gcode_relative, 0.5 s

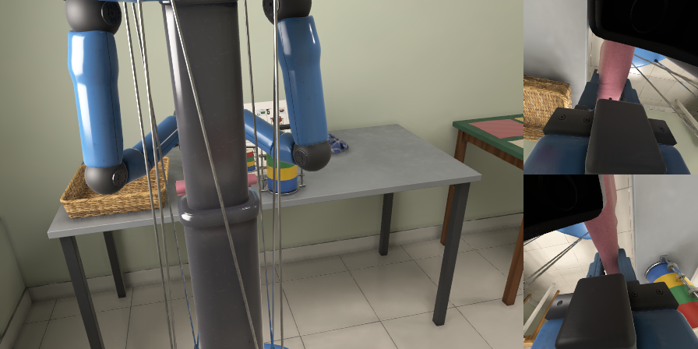R 277 -83 142, 0 0 -100, 100 -1 0, 28. L 277 45 142, 0 0 -100, -100 1 0, 42. Base. Camera -940 54 715, 89 -17 -42, -20 -98 -4

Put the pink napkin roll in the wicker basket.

T1 G91 G1 X0.0 Y0.0 Z0.0 A0.0 B0.0 C0.0 S26.2
T2 G91 G1 X0.0 Y0.0 Z0.0 A0.0 B0.0 C0.0 S39.3
M100 (base) 0.0 12.4 0.0
